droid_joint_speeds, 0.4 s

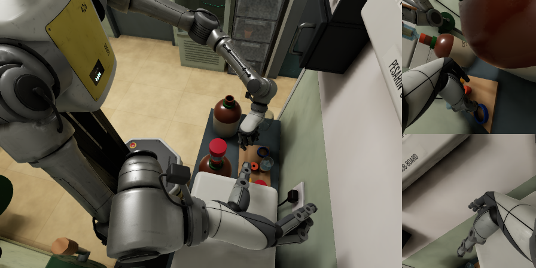R joints 13 24 26 143 38 -87 82, 556 -376 1128, 63 68 -37, 73 -69 -3, 104, tips 9 -10 133, 25 112 135, 7 113 135, -11 113 131. L joints 60 21 -69 71 103 -57 -102, 627 -67 746, 28 -30 -91, 75 67 1, 37, tips 12 -13 134, 16 -87 136, 7 -47 80, -11 -44 71. Torso joints 728. Base. Camera 429 -481 1474, -2 53 -85, 100 0 -2

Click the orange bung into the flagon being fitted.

[0.01, 0.01, 0.00, -0.01, 0.01, 0.00, 0.00, 0.00, 0.000, 0.000, 0.000, 0.000, 0.000, 0.000, 0.000, 0.000, 0.000, 0.000, 0.000, 0.000, 0.11, 0.25, -0.19, 0.70, -0.61, 0.60, 1.26, 0.72, 0.000, -0.004, -0.001, 0.001, 0.011, -0.001, 0.000, 0.000, 0.000, 0.000, 0.000, 0.000, -0.003, 0.000, 0.000, 0.000]
